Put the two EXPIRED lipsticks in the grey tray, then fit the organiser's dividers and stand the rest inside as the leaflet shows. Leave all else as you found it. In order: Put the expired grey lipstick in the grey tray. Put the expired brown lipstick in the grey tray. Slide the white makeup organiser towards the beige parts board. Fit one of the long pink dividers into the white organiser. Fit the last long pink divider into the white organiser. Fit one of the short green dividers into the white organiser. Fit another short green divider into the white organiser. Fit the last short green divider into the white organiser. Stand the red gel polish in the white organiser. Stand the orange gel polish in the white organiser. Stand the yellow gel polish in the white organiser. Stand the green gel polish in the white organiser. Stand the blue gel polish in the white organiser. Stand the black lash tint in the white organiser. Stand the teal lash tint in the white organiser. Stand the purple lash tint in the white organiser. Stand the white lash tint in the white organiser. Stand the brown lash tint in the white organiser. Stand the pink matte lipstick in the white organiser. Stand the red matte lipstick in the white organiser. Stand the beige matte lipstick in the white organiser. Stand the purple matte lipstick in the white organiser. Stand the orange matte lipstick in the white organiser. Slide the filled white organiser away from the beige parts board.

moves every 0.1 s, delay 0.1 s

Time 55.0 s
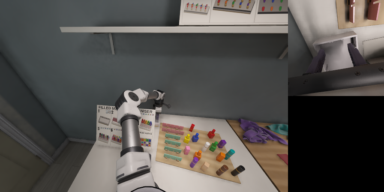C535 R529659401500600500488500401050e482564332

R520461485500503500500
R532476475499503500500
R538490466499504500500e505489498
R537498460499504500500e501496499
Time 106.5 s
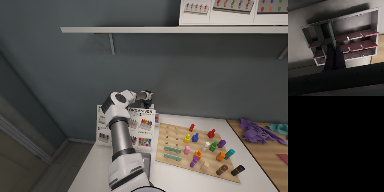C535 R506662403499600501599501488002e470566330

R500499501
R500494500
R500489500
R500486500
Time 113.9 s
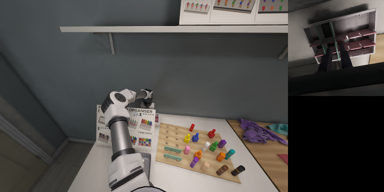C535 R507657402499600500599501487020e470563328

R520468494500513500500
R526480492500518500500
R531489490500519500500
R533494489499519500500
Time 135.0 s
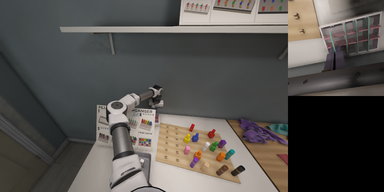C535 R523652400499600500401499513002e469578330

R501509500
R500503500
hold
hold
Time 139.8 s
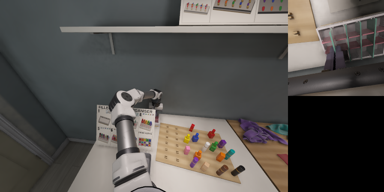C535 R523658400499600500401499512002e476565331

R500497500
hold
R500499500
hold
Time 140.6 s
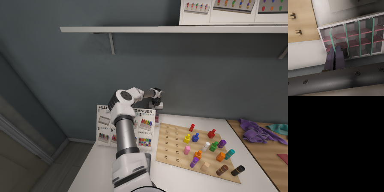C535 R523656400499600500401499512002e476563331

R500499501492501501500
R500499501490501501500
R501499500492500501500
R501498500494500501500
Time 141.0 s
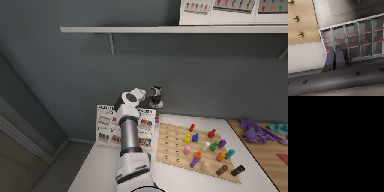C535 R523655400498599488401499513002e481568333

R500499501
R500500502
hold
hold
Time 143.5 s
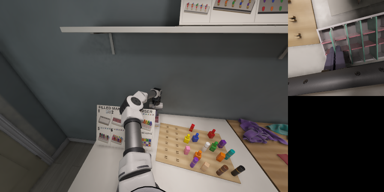C535 R524661401497599484401499514002e486574334

hold
R499500500500499500500
R500501500
R502501500
hold
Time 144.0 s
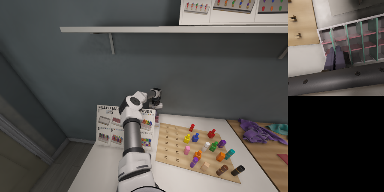C535 R523661400498599484401500512002e485574334

hold
R498501500500501500500
R497501501500502500500
hold
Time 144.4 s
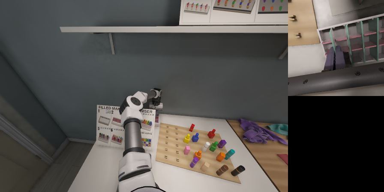C535 R523661400497599484401499512002e485574334

hold
R501501500
R502501500
R502501500
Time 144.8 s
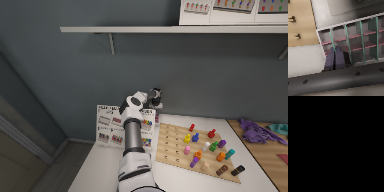C535 R523662401497599484401499513002e485574334

hold
R500501500
R499502500
R499504500500499500500
R500505500
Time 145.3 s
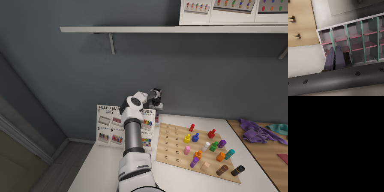C535 R523662400497599484401499513002e485575334

R500504501
hold
hold
R500507501
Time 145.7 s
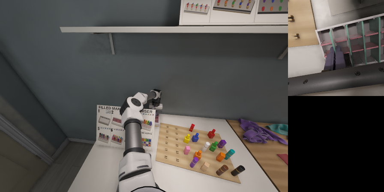C535 R523663401497599484401499513002e486576335

R500514501
R500518500
R499519500
hold
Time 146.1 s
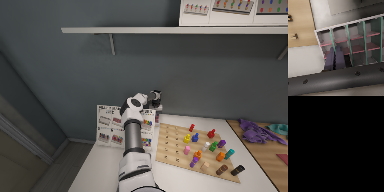C535 R524666402497599487401499512002e486577335

R500511499
hold
hold
R500504500499501500528
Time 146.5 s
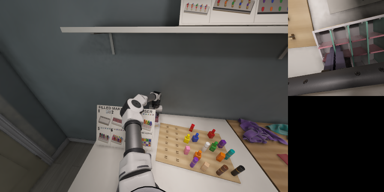C535 R523668401497599486401499512002e486578335

hold
R500504500498500500500
hold
hold
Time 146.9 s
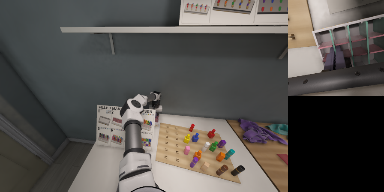C535 R523668401498599485401499513002e486578335

hold
hold
hold
hold
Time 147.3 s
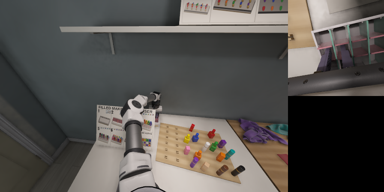C535 R523669400497599484401499513030e486579334

hold
R501498500
R501492500
R500484500
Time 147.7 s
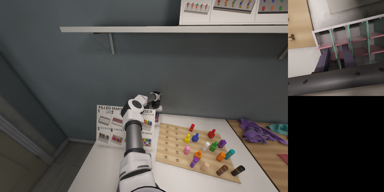C535 R523668400497599484401499513030e486579335

R499475500e498480498
R501468499e497477497
R506458498
R513453495501500500500
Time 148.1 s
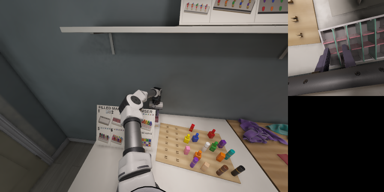C535 R524657400497599484401499513030e485572334

R527461490
R541475485502499500500
R550489482
R552497481502499499500e522492502
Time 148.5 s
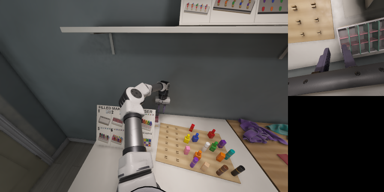C535 R537642396497599487401499512030e487562333

R553501481502498499500e525493501
R553501480502498500500
R553500480502499500500
R552500480502499499500
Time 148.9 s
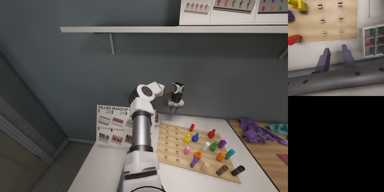C535 R560642387498599490400499510030e498559333

R552500480502499499500
R552500480502499500500
R552500480502499500500
R552500479502499500500e536500493
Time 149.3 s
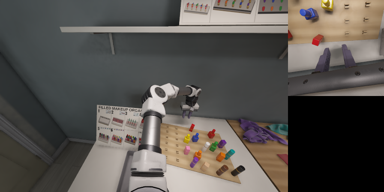C535 R583642379498600493400499508030e511559333

R551500479503499499500
R552500479503499499500
R552501480502498500500
R552502480502499500500
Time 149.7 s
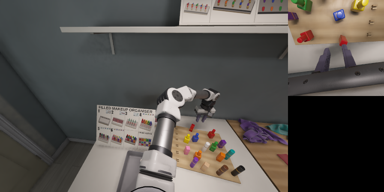C535 R606642370499600497400499506030e528561330

R550504480502499500500
R547507481502499499500
R534510487502499499500
R520512493
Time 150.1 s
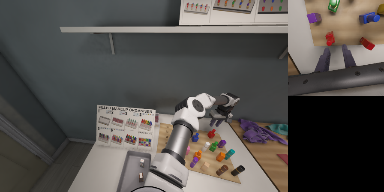C535 R627644361499600499400499505030e547567323

R509510497
R503506499
hold
hold
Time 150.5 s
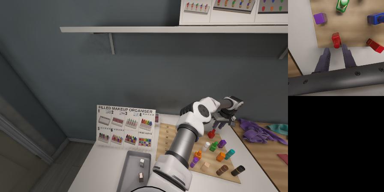C535 R630648360499600500400499504030e552571320

hold
R499507502
R498515503
R499521502501500501500
R500522502
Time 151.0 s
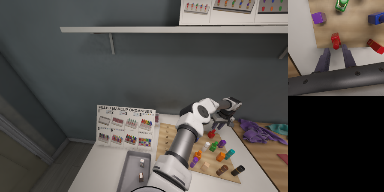C535 R630651361499600500400499504030e552573320

R500520501
R499515500
R500510500
R500505500
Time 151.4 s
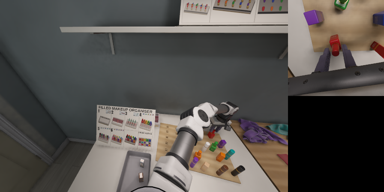C535 R630659361498600501400498504030e553578319

R500502500
hold
hold
R500500500500500500470
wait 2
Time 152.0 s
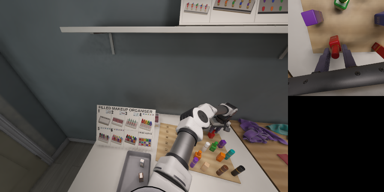C535 R630661361499600501400499504030e554579319

hold
hold
hold
R500494500
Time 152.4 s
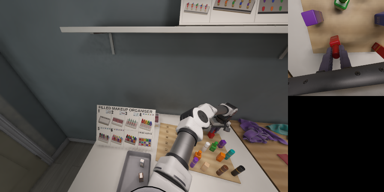C535 R630661361499600501400499504017e554579319

R500486500
R500472500e497480500
R500459500
R500450500
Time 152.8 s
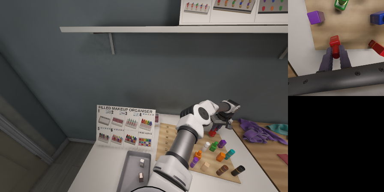C535 R630652361499600501400499504017e553574320

R499447500
R490452503
R474462509499501500500
R460476516499502500500
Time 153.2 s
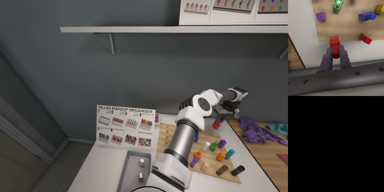C535 R627631362499600501400499504017e549563320

R452490519
R450499520500501500500e456483513
R450502520500502500500e457487511
R449502520e455498512
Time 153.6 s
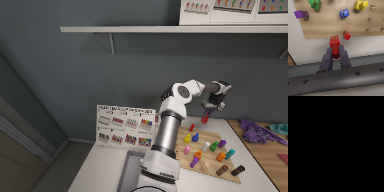C535 R606627370499600501400499507017e531553326

R449502520500501500500
R449502520500501500500
R450501520500502500500
R450502520
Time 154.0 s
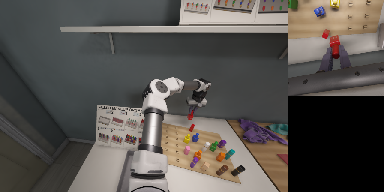C535 R584628379499600501400499509017e512552330

R449503520499501501500
R449502520500502501500
R450502519500502500500
R449502520500501500500e471499497
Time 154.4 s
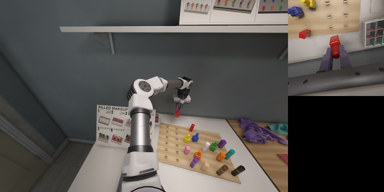C535 R562629387499600501401499512017e496552331

R449502520500501500500
R449501520
R449502520500501501500
R449502520500502501500
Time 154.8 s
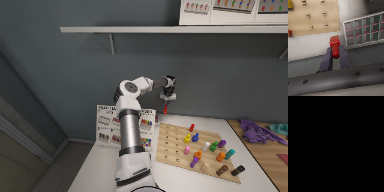C535 R540630396499600500401499513017e483552329

R450502519500502500500
R450502519
R449502520500501500500e486506497
R450502520500502500500
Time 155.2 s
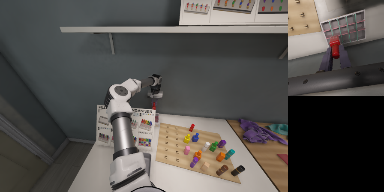C535 R518631404499600500401499516017e474556328

R452502519
R459502516500501501500
R469501512500501501500
R482500507
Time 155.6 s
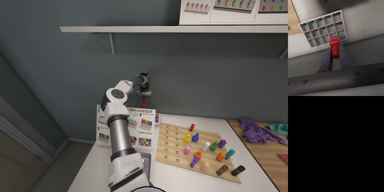C535 R498631412499600500402499518017e470560327

R491500503
R496500501
hold
hold
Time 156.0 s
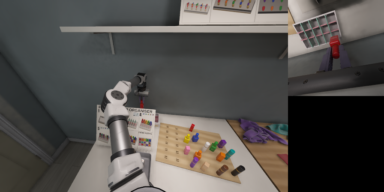C535 R494632413499600500402499518017e470561328

hold
R501509501
R501520502501501499500
R501530502
R500534502
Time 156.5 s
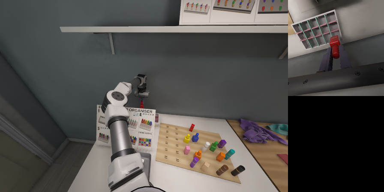C535 R495636414499600500402499519017e469563328

R501529501
R500522500
R500518500
R500518500
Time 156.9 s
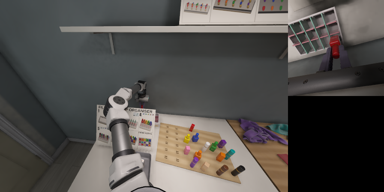C535 R495648414500600501402499519017e469570329

R500520500
R500520500
R500515500
R500510500
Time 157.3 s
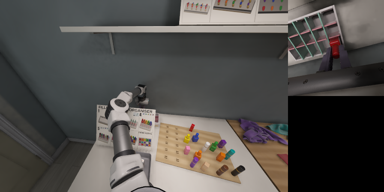C535 R495657414500600501402500519017e470575330

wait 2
R500501500
hold
R500501500500500500515
R500501500500500500513
